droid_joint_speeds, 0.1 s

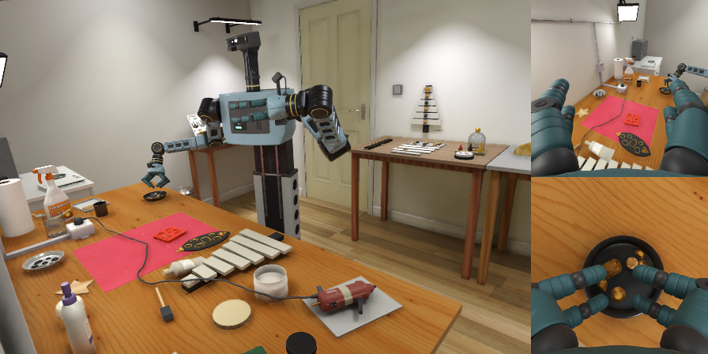R joints -49 22 63 99 79 -77 18, 177 -573 51, 46 15 -87, 33 -94 1, 24, tips 19 -20 109, 19 20 109, -19 21 109, -19 -20 109. L joints 49 40 -5 80 -57 90 -143, 529 226 481, 13 -99 -7, -99 -12 -2, 112, tips 19 66 131, 19 -66 131, -19 -66 131, -19 66 131. Torso joints 755. Base. Camera 1343 714 568, -84 -45 -29, -45 89 -7

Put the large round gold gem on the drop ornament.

[-0.04, 0.14, -0.12, -0.07, -0.07, -0.10, -0.27, 0.81, 0.000, 0.009, -0.003, 0.000, -0.010, 0.000, 0.000, 0.000, 0.000, 0.000, 0.010, 0.000, 0.00, 0.00, 0.00, 0.00, 0.00, 0.00, 0.00, 0.00, 0.000, 0.000, 0.000, 0.000, 0.000, 0.000, 0.000, 0.000, 0.000, 0.000, 0.000, 0.000, 0.000, 0.000, 0.000, 0.00]
